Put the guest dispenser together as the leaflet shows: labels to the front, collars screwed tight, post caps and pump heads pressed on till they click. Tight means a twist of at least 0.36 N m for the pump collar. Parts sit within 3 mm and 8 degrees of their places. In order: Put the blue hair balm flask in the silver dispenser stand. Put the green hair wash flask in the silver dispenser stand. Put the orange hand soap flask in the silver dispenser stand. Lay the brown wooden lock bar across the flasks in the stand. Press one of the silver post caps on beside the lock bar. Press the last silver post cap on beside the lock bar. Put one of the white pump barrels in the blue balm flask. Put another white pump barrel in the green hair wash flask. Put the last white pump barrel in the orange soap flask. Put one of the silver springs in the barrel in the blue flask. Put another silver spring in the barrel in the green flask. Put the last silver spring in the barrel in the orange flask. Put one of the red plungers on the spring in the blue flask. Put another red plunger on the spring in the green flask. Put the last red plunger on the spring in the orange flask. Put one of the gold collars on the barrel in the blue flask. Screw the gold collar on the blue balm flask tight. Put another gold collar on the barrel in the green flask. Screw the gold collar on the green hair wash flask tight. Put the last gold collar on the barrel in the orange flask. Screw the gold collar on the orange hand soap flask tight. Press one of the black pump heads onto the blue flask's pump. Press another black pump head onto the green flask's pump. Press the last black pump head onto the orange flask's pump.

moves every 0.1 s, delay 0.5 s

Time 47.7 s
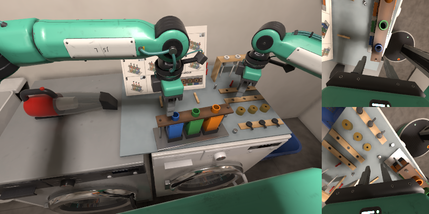C549 R576605358500600500468500405032e646562298 L503589328500600500522500403054e412536316

R499513498 L447494490
R500505499 L447497490
R499501499 L448499490
L450499490
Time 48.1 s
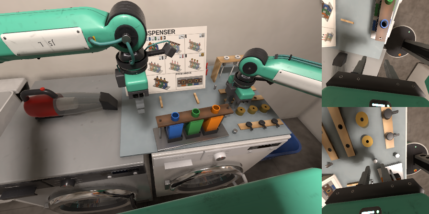C549 R572623355500600500516500401032e646565298 L482582325500600501522501403054e393533308

L456499491
L466499493
L479500496
L490500498
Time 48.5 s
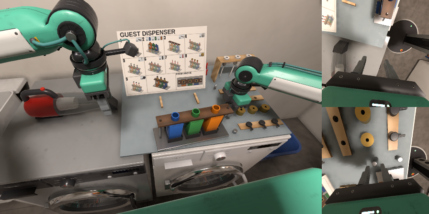C549 R572628355500600500521500402032e646567298 L460581321500600500522500403054e373536295

L497500499
hold
hold
R501503500501500500500
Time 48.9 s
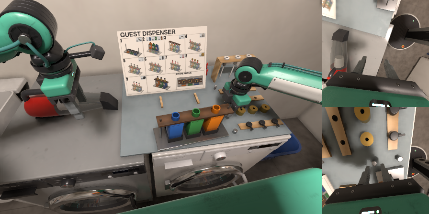C549 R572628355500600500521500402032e646567298 L443581318500600500522500403054e360539282

R502508501
R502514501
R501517501
R500513501
R500506499
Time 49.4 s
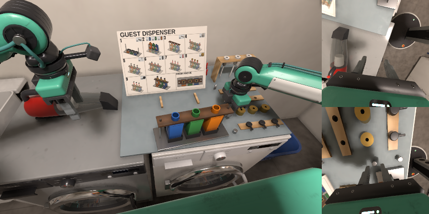C549 R572628355500600500521500402032e646567298 L442581318500600500522500403054e358540280

hold
hold
hold
hold
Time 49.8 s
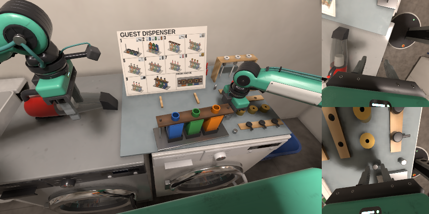C549 R573634356500600500521500402032e646569298 L442581318500600500522500403054e358540280

R499499499500499500476
hold
hold
hold
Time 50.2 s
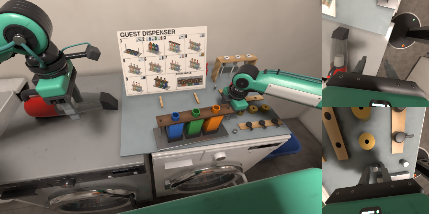C549 R573635356500600500521500402032e645569298 L442581318500600500522500403054e358540280

R500497499
R500493499
R499480500
R499461500
R500448499
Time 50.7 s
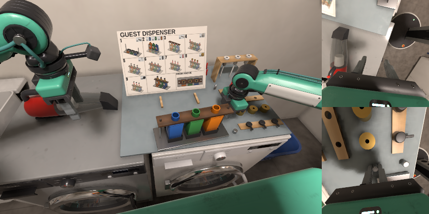C549 R573635356500600500521500402017e645569298 L442581318500600500522500403054e358540280

R500443499
R496443498e498487506
R489444496e493486513
R477453491500495500500
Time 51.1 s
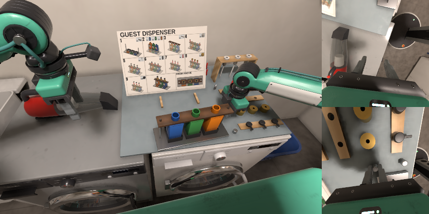C549 R573632356500600500522500402017e646569298 L442581318500600500522500403054e358540280

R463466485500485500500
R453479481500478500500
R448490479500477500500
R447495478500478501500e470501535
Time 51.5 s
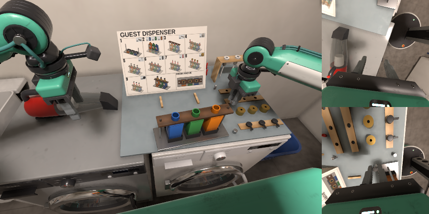C549 R572610356500600501521501402017e646564298 L442581318500600500522500403054e358540280

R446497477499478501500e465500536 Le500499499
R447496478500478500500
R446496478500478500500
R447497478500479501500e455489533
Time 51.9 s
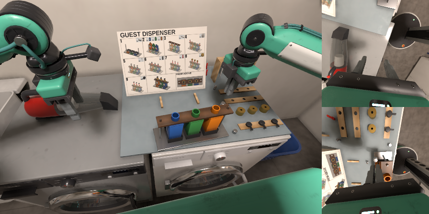C549 R559595350500600501539501408005e639561308 L442581318499600500522500403054e358540280

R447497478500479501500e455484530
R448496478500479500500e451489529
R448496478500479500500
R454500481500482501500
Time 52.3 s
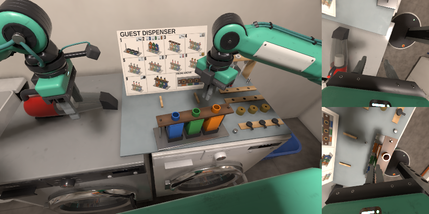C549 R537593341500600501566501425005e625561323 L442580318499600500522500403054e358539280

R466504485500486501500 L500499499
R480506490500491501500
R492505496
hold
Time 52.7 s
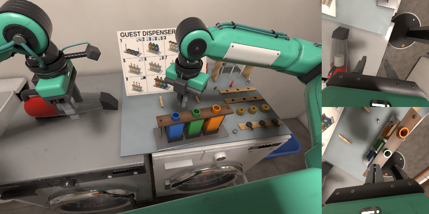C549 R515592332500600501586501450005e605557337 L442581318500600500522500403054e358539280

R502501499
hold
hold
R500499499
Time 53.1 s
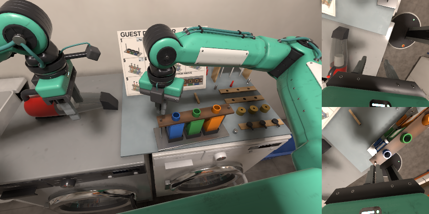C549 R500593326500600501595500469005e589557343 L442581318500600500522500403054e359539279

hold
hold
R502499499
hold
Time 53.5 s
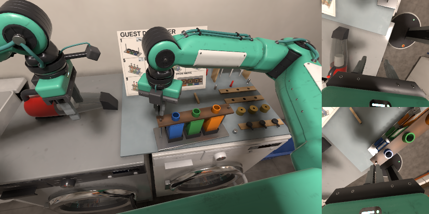C549 R499594326499600501595501470005e589558343 L442581318500600500522500403054e358539279

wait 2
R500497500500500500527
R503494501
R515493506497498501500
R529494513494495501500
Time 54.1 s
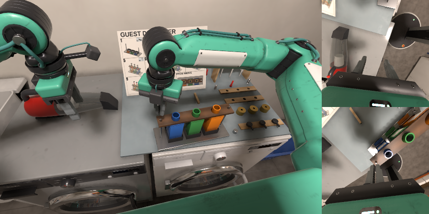C549 R499594326499600501595501469005e589558343 L442581318500600500522500403054e358539279

R541498519492493502500
R546500521492492502500
R547502522492492502500
R546502522491492501500e537504478
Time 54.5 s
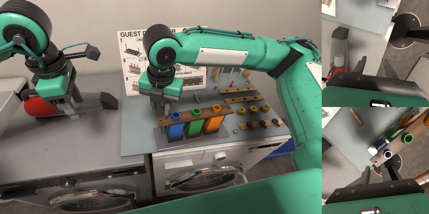C549 R500592326499600500595501470032e590557343 L442581318500600500522500403054e358539279

R546502522491492501500e534500478
R546502522492493501500e530492479
R547502522492493500500e524492482
R547502521491492500500e520490484
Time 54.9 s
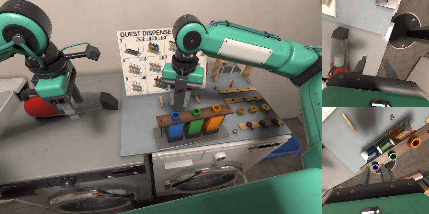C549 R517592335497599489598501480032e606560336 L442581318500600500522500403054e358539279

R544506520490491500500e513491489
R541512518490491500500e509490493
R533526514493494499500e506497495
R525538511498497499500
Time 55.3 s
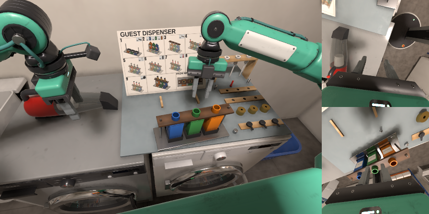C549 R536593345497597475600500491032e621560326 L442580318500600500522500403054e358538279

R513546506
R505547501
R500539499
R499529498
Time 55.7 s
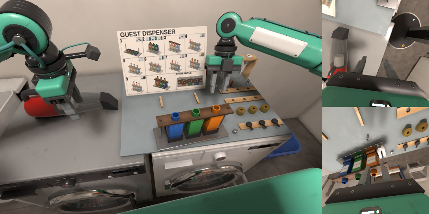C549 R554597353501592461600500503032e628556320 L442581318500600500522500403054e358539279

R499516498
R500507499
hold
hold
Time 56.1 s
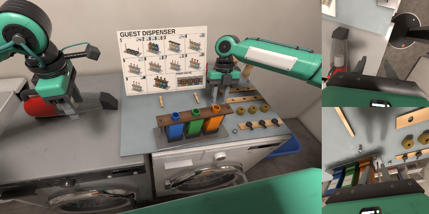C549 R559616356502592460600500505032e630561318 L442581318500600500522500403054e358539279

hold
hold
hold
R499504493
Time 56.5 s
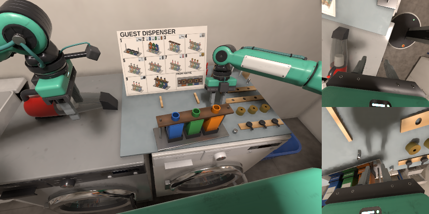C549 R559623356502592461600500505032e630564318 L442581318500600500522500403054e358539279

R498510488
R499516484e504502496
R500519485
R500514489
R500507494
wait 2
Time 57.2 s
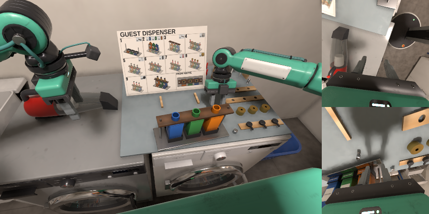C549 R559625354502592461600500505032e631565318 L442581318500600500522500403054e358539279

hold
R500499499500500500476
hold
hold
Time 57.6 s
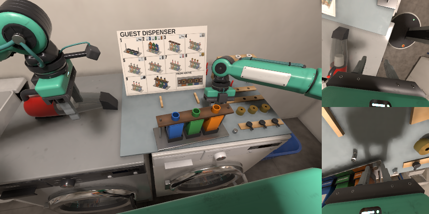C549 R559631350502592461600500505032e632566316 L442580318500600500522500403054e358539279

hold
R499498499
R499497499
R499492502
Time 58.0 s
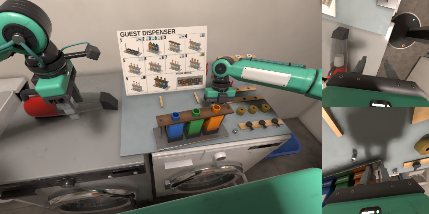C549 R559631350502592461600500505019e632566316 L442580318500600500522500403054e358539279

R500484507
R499478511
R499476512
R499469509
R499456504
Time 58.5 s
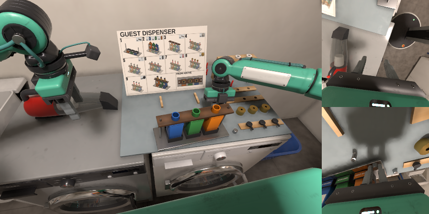C549 R559631350502592461600500505017e632566316 L442580318500600500522500403054e358539279

R500446500e499482502
R500444495e501479501
R501451485
R504462470
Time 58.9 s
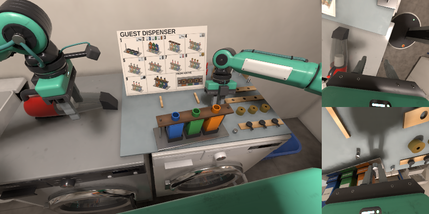C549 R559623354502592461600500505017e631564318 L442580318500600500522500403054e358539279

R505475464
R505490467
R503500478
R501503490
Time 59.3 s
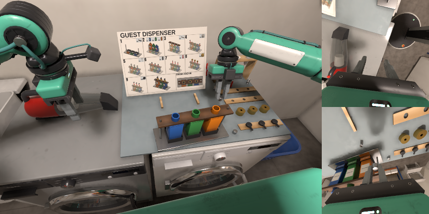C549 R559603354502592461600500505017e631557318 L442581318500600500522500403054e358539279

R499502497
hold
R500500499500500501500
R500499499
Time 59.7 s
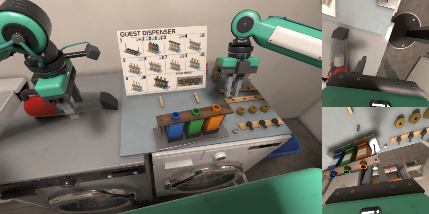C549 R561592342502592462600499505017e637554312 L442580318500600500522500403054e358539280

hold
hold
hold
hold
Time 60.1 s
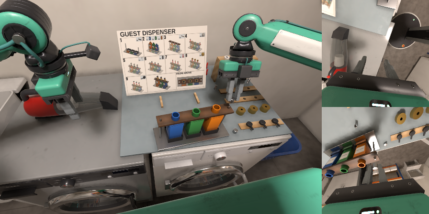C549 R561593339502592461600499505017e638554311 L442580318500600500522500403054e358539279

hold
R500504498
R501509498
R501512498
R501513498
R501510498
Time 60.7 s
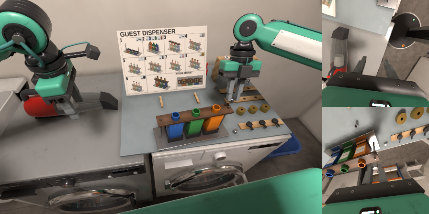C549 R561593340501592461600500505017e638555310 L442580318500600500522500403054e358539280

R500507498
R500508498e499500501
R500509499e499501501
R500508499e498501502
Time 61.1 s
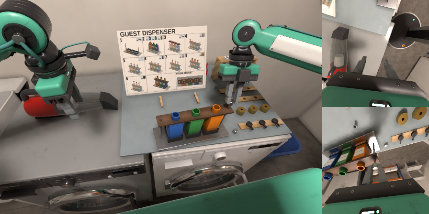C549 R562597339501592461600500505017e638556310 L442580318500600500522500403054e358539280

R500508499
hold
hold
hold
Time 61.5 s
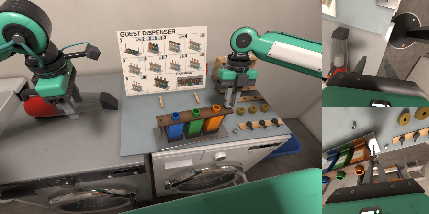C549 R562602339501592461600501505017e639557309 L442581318500600500522500403054e358539279

hold
R500504499
R500501499
R500499499
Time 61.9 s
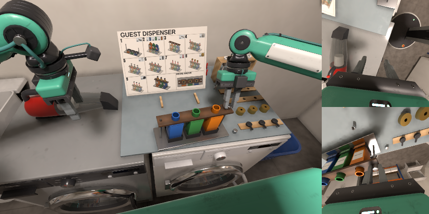C549 R562603340501592461600501505017e639557310 L442581318500600500522500403054e358539280

R500498499
hold
hold
R500497499501500500515
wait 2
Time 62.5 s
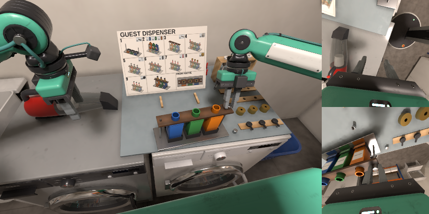C549 R562602339501592460600500505017e639557310 L442581318500600500522500403054e358539280

R500500499
R500498499
R499495499
R501488498501504499500
R506481496502510499500
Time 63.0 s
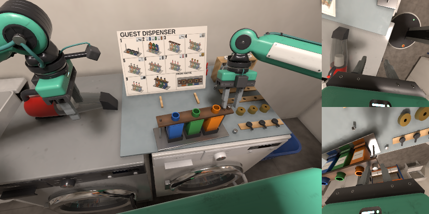C549 R562602339501592461600501505032e639557309 L442581318500600500522500403054e358539280

R510481494505519500500
R513488493508528499500
R515494493509533497500
R516496493508534496500
R516497494508534496500
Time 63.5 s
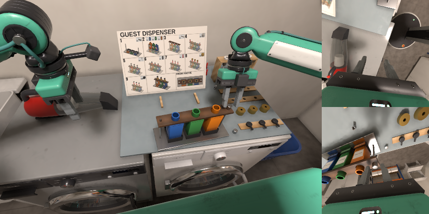C549 R562600339501592462600500503032e639556309 L442581318500600500522500403054e358539279

R516500494508535495500
R516507493506532494500
R515516493504526494500
R512529495503517496500
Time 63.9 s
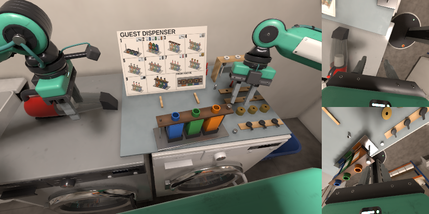C549 R567595337491596473594500466032e647555297 L442581318500600500522500403054e358539280

R506542497502508498500
R502549497
R500549498
R500543498
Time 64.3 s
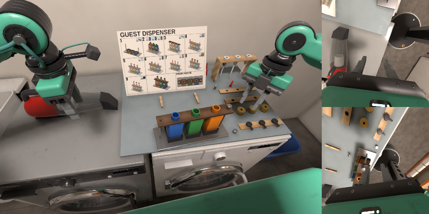C549 R574596335488599489567500425032e653555284 L442581318500600500522500403054e358539280

R500533498
R500521498
R499509499
R499502499
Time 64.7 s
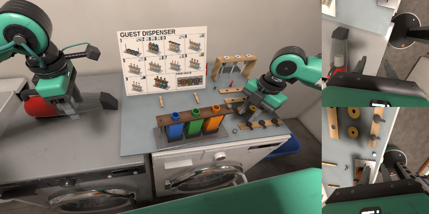C549 R578612334490599494554500416032e655557279 L442581318500600500522500403054e358539280

hold
hold
R500499499
hold
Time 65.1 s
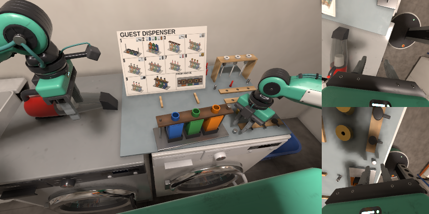C549 R578627334490599494554500416032e655559279 L442581318500600500522500403054e358539280

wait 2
R498504500
R497509501499500500500
R498514501
R499517500
R499513499e498500506
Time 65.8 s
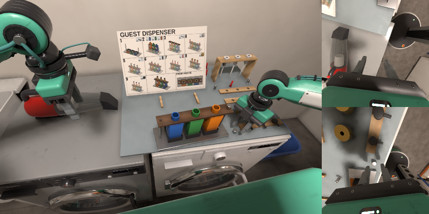C549 R578628334490599494554500416032e655559279 L442581318500600500522500403054e358539280

R499506499
hold
hold
hold
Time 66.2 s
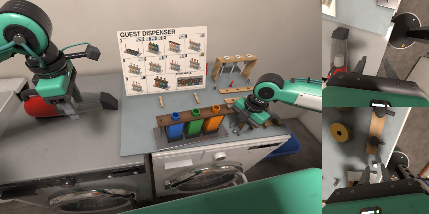C549 R577632335490599493554499416032e654560281 L442581318500600500522500403054e358539280

R500499499500500500476
hold
hold
hold
R499498499
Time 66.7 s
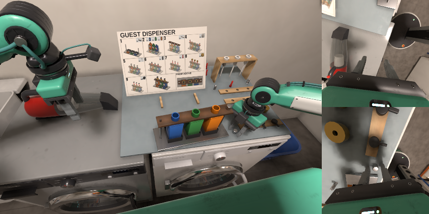C549 R577636335490599493554500416032e654560282 L442581318500600500522500403054e358539280

R499496499
R499490499
R499473499
R499457499
R499447499
